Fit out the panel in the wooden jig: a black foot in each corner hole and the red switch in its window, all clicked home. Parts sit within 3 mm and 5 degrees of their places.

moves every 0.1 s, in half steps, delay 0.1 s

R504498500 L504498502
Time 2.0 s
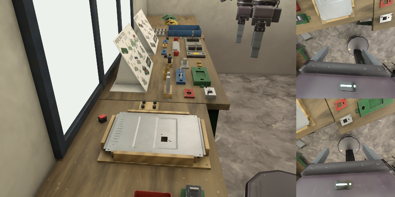C529 R594562490500600500538500593110e669467519 L579553420500600500538500593110e637476370

B502502502
B507507506
B514513512
R496502498 B520520517
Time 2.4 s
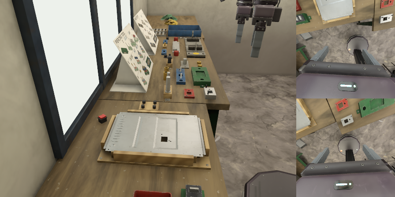C529 R592562488500600499537500593110e667467518 L578553418500600500537500593110e636476369

B526526523
B532532528
B537536532
B540540535
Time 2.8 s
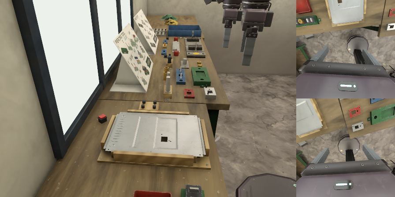C529 R573563473501600500529500596110e648467509 L564553401500600500530500596110e628476359

L504498498 B543544538
B545546540
B546548542
B547548542
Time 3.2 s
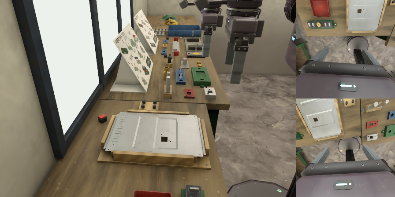C529 R547562446501600500518500598110e618467492 L547553374500600500518500598110e616476340

B547548541
B545546540
B543544539
B540540536
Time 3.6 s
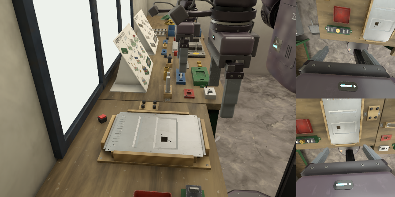C529 R522563414501600500505500600110e587467469 L532554342500600500505500600110e605476317

B536536532
B531531527
B526525523
B520520518
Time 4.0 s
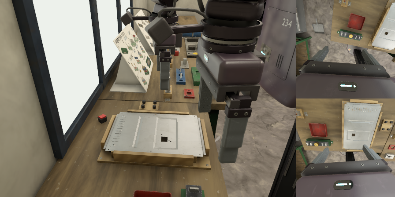C529 R508563388501600500496500600110e566467448 L524553318500600500496500600110e598476299

B514514512
B507507506
hold
hold
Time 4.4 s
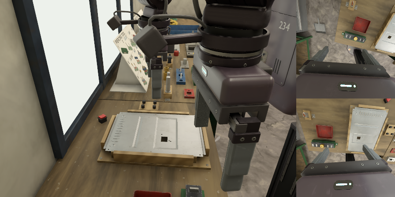C529 R503563379501600500492500600110e558467439 L522553309500600500492500600110e596476291

hold
hold
hold
hold
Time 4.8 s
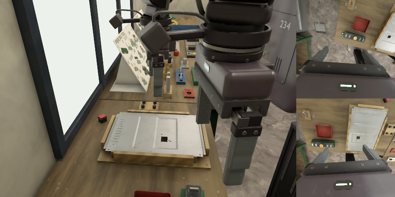C529 R504562380500600500492500600110e558467439 L522553310500600500493500600110e596476292

hold
hold
hold
R504494504 L504494502
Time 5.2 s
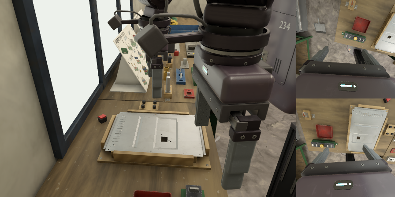C529 R503562380501600500492500600110e557467439 L522553310500600500493500600110e596476292

R502482502e496486494 L502482500e494482502
R500466500e494468494 L500464502e494464502
R502454500e496460496 L502452502e494456502
R504450502e500460498 L504450504e496456504
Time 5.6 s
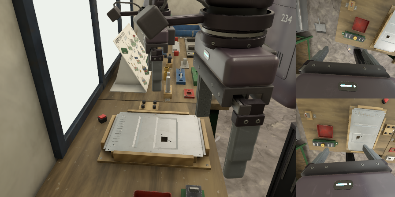C529 R503557380501600500492500600110e558463439 L522548310500600500493500600110e596472292

R504450504e500460498 L504452504e496456504
R502462504e494462496 L502462502e494460500
R502480502e490472493 L502478502e492470496
hold
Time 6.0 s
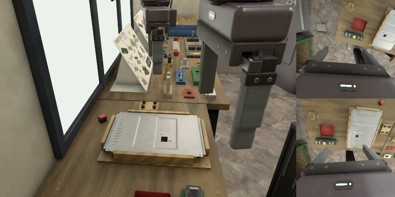C529 R504548380500600500492500600110e558454439 L522538310500600500492500600110e596462292

hold
R502498504
hold
hold
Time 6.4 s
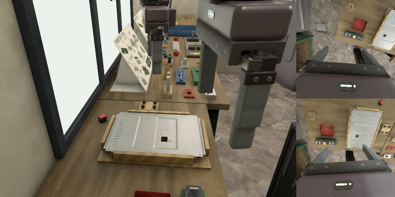C529 R503548380501600500492500600110e557452439 L522539310500600500492500600110e596461291

R505510518500508500460
R504522536500516500460
R502536556500522500460
R504546570500530500500
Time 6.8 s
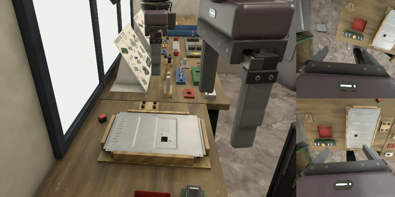C529 R504551385501600500501500600105e557452441 L522538310500600500493500600110e596461292

R505552580500534500460e464514560
R505554582500534500460e453526575
R505556584500532500461e453534575
R505556584500532502500e455542579
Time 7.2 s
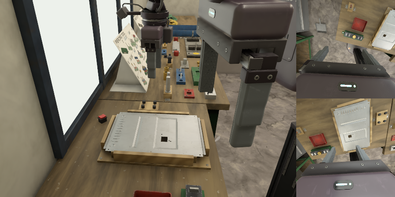C529 R504563402501600500526500597059e550455455 L522538310500600500493500600110e596461291

R505556582500534502500e461546580
R507556583500534500500e465554580
R507556585502532500500e469566584
R505556584502532500500e474576587
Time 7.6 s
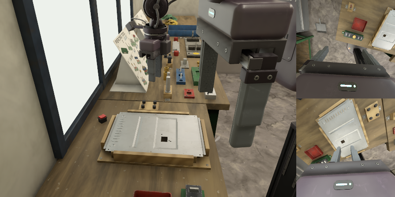C529 R505576420501600499550500587031e542465474 L522538310500600500493500600110e596461291

R505556582500534500500e484582587
R505556582500534500500e495584586
R505556582500532500500e507588583
R505556582500532502500e519584575
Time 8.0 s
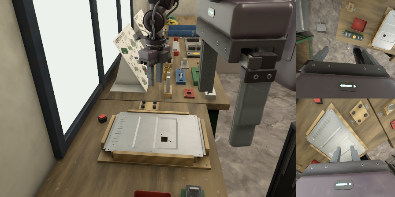C529 R505589439501600499570500571031e539483494 L522538310500600500493500600110e596461291

R505558580500534502500e528576566
R505558578502534500500e531568556
R503564572502532500500e527562542
R502572562500532500500e524566534
